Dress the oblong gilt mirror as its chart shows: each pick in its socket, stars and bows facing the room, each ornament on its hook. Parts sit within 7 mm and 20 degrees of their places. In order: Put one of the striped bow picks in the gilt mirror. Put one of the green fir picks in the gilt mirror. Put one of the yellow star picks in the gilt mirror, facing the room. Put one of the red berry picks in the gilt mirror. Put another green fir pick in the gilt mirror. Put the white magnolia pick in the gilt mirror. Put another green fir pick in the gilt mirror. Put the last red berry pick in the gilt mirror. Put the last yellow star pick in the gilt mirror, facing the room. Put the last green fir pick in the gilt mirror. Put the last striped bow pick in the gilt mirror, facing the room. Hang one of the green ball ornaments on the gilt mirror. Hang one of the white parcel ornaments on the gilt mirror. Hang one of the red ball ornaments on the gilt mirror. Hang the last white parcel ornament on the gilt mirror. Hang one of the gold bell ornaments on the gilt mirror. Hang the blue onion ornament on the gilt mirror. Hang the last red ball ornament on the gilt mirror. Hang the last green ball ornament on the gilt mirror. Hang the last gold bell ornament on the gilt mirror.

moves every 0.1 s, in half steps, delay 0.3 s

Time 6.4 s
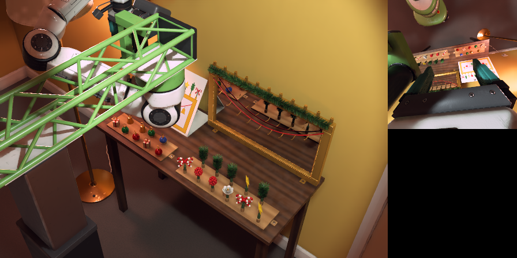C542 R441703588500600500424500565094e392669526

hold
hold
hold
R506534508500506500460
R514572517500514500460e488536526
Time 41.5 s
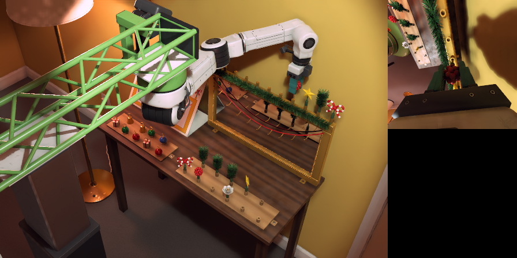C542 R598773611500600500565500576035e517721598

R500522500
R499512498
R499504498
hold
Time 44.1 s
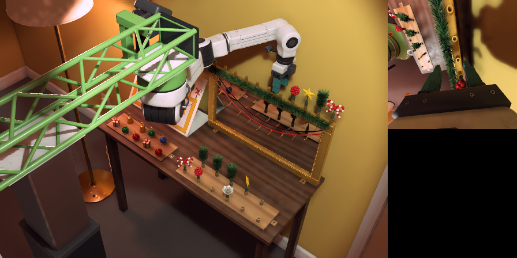C542 R580774615500600500565500576053e499723605

R421570423
R429586432
R439600441
R445608447
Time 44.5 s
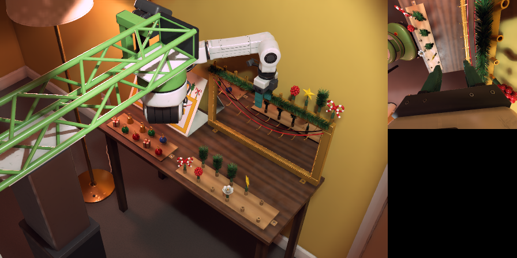C542 R562783598500600501565499576053e480733605

R448612452e450560472
R450612456e454554471
R452612459
R456612461
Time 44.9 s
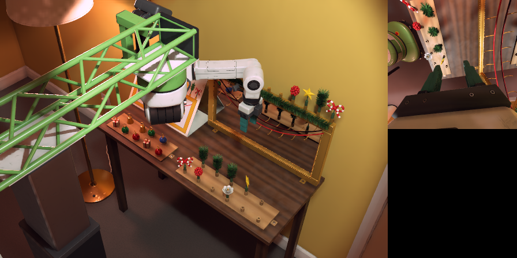C542 R548809585500600500565500576053e468748600

R466604469
R476594478
R487590488
R492588494
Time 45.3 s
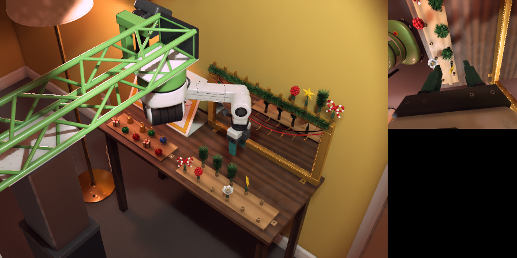C542 R540832578500600500565500576053e460759592

R496588498
R499586498
R500576500
R500562500
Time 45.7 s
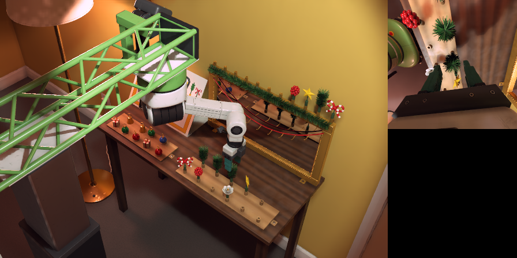C542 R539849577500600500565500576053e460767587

R500536500
hold
hold
hold
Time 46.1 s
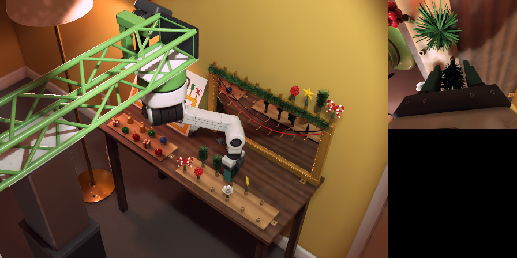C542 R539863577500600500565500576053e462772583

hold
hold
hold
R500498500
hold
hold
hold
R500500500500500500476
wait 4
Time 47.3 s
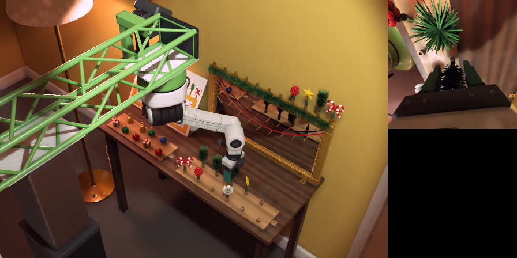C542 R539863577500600500565500576053e462772583

hold
hold
hold
R502480499
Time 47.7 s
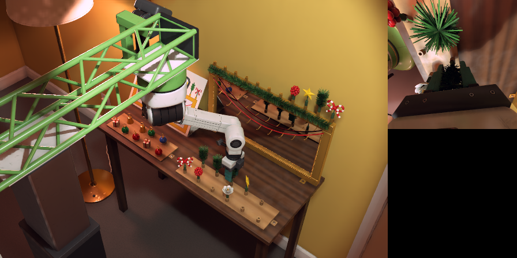C542 R539863577500600500565500576037e462772583

R502444499
R504410502
R511386509e494452536
R520378517e508448540
R529378525e521448540
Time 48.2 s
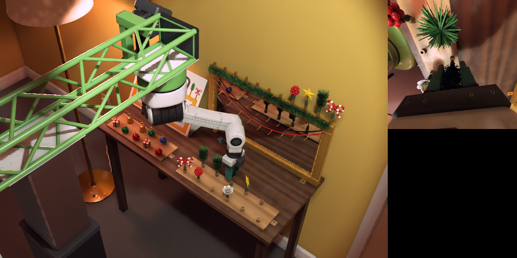C542 R539855577500600500565500576037e460768586

R539382530e531448539
R546382535
R548384538
R548386538
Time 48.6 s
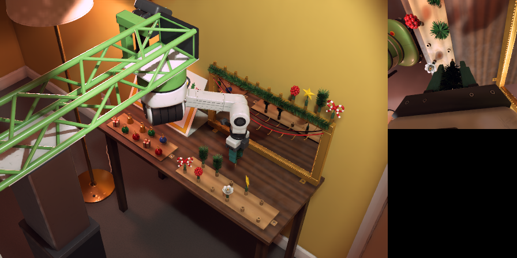C542 R545826582500600500565500576037e464757594

R548386538
R548386538e546432529
R547386539
R547386539
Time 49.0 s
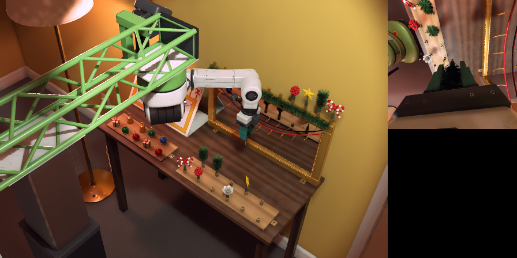C542 R554805589500600500565500576037e473745601

R549386539
R552390542e553420513
R557402551e557406509
R567420563e565418499
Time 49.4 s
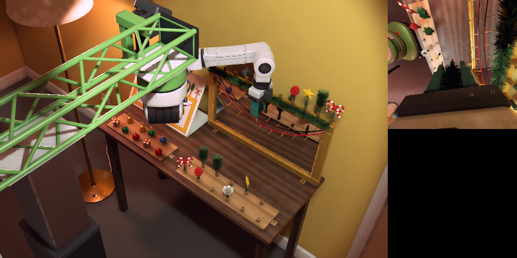C542 R565777598500600500565500576037e484730606

R572450572e570446490
R572486575e572472483
R558520561
R534546537
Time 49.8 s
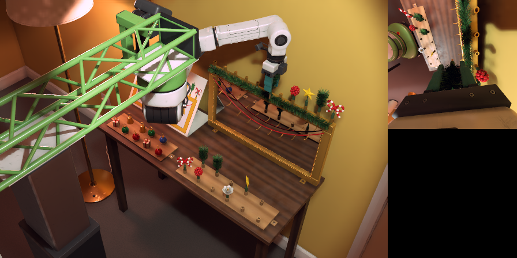C542 R577761609499600499565501576037e498714606

R513546518
R502526506
hold
hold
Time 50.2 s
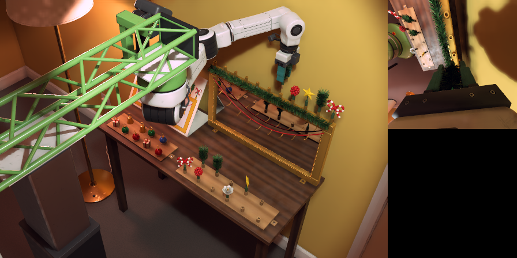C542 R587765620500600499565501576037e507715603

hold
hold
hold
R499500498
hold
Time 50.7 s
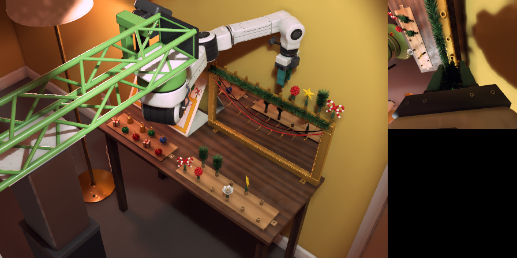C542 R587767620500600500565500576037e507716603

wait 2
R498510501
R498518501
R498524501
R500524500
R500524500
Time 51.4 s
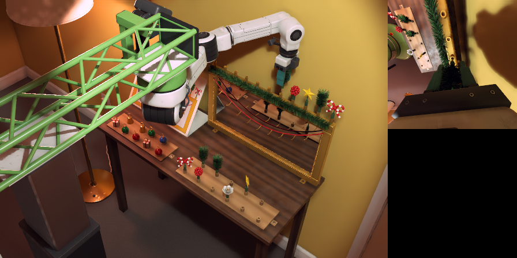C542 R587770620500600500565500576037e507717603

R500520500
R499512498
hold
hold
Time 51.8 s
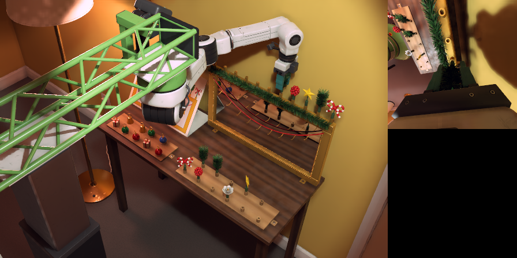C542 R587774621500600500565500576037e507720603

hold
R500498500500500500525
hold
hold
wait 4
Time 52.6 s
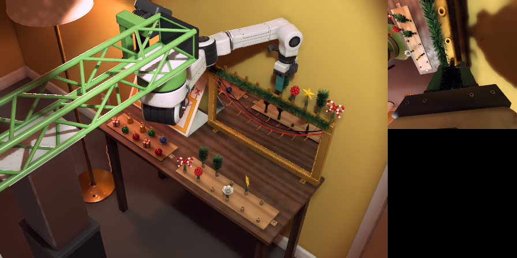C542 R587775621500600500565500576044e507720603

hold
R486494512
R460484534e466484513
R439478539
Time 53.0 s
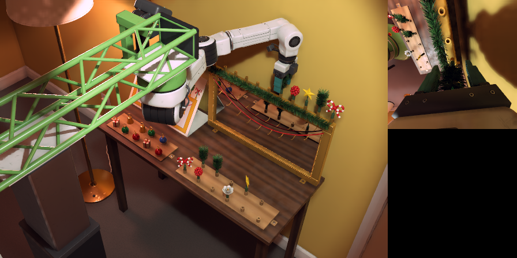C542 R587775620500600500565500576062e507720603

R430482526
R427494489
R422508446
R423524416e410532506
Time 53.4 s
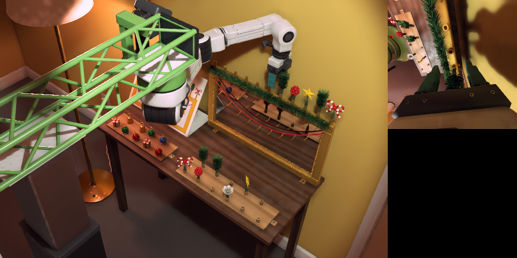C542 R578772627500600500565500576062e496718606

R424540405e415538499
R431554404e428544493
R441568406e443552488
R450582408e454558484
